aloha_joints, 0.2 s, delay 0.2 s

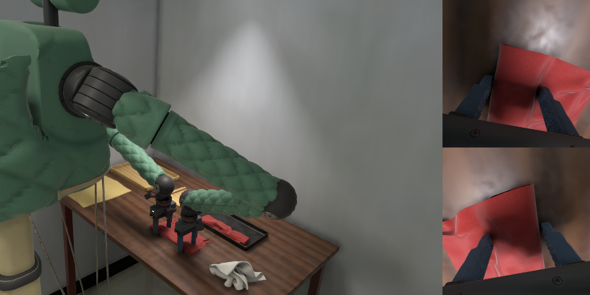R joints 54 43 -105 111 47 -66 -9, 504 -152 13, 0 0 -100, -100 -1 0, 67. L joints 54 29 -105 107 48 -71 0, 503 6 14, 0 0 -100, 100 1 0, 63. Torso joints 935. Base. Camera -443 -1088 957, 71 60 -35, 67 -74 9
[0.942, 0.504, -1.833, 1.859, 0.836, -1.246, -0.004, 0.57, 0.943, 0.758, -1.841, 1.946, 0.823, -1.148, -0.163, 0.61, 0.935, 0.000, 0.000, 0.000]

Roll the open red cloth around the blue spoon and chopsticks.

[0.941, 0.503, -1.833, 1.860, 0.836, -1.247, -0.003, 0.52, 0.941, 0.758, -1.841, 1.948, 0.821, -1.148, -0.161, 0.57, 0.935, 0.000, 0.000, 0.000]
